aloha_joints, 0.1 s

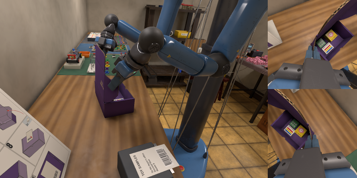R joints 10 3 114 25 -93 -47, 530 -201 169, 44 35 -83, 68 -73 5, 6. L joints -7 12 103 24 -90 -47, 566 59 168, 33 -46 -83, -85 -52 -5, 6. Torso joints 756. Base. Camera 772 532 441, -47 -74 -48, -86 50 7
[-0.131, 0.212, 1.791, 0.425, -1.567, -0.819, 0.07, 0.179, 0.059, 1.992, 0.437, -1.622, -0.820, 0.06, 0.756, 0.000, 0.000, 0.000]

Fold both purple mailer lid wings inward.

[-0.178, 0.137, 1.870, 0.344, -1.466, -0.654, 0.00, 0.127, -0.018, 2.060, 0.355, -1.509, -0.657, 0.00, 0.756, 0.000, 0.000, 0.000]
